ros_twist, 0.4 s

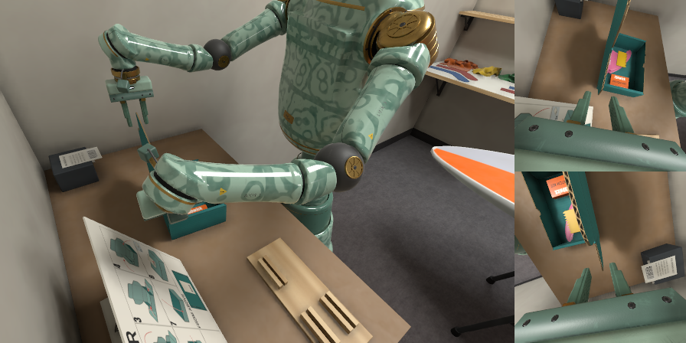R 593 -119 1015, -2 4 -100, 100 9 -1, 34. L 564 233 989, 5 -60 -80, -100 -10 1, 34. Base. Camera 585 665 1422, -36 -69 -62, -91 40 8

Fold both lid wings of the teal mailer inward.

right_twist: {linear: {x: 0.005, y: 0.003, z: -0.096}, angular: {x: -0.01, y: 0.03, z: -0.01}}
right_gripper: {position: 0.034}
left_twist: {linear: {x: 0.007, y: -0.059, z: -0.077}, angular: {x: 0.00, y: 0.00, z: 0.01}}
left_gripper: {position: 0.034}
cmd_vel: {linear: {x: 0.000, y: 0.000}, angular: {z: 0.000}}
